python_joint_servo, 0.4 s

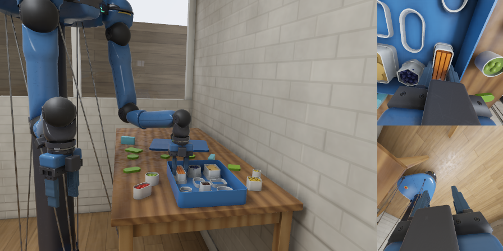R joints 37 -5 119 0 -113 -36, 330 -399 107, 1 0 -100, 0 -100 0, 56. L joints -17 6 93 0 -99 -41, 457 97 35, 0 0 -100, -85 -53 0, 35. Torso joints 788. Base. Camera 862 -929 434, -34 92 -18, 94 35 4
right.servo_j([0.637, -0.093, 2.075, 0.006, -1.978, -0.636])
right.gripper.move(0.056)
left.servo_j([-0.303, 0.106, 1.623, 0.002, -1.730, -0.712])
left.gripper.move(0.035)
torso.move(0.788)
base.move(0.000, 0.000, 0.000)

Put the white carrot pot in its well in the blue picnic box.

right.servo_j([0.637, -0.093, 2.075, 0.006, -1.978, -0.635])
left.servo_j([-0.304, 0.107, 1.618, 0.001, -1.726, -0.711])
left.gripper.move(0.050)
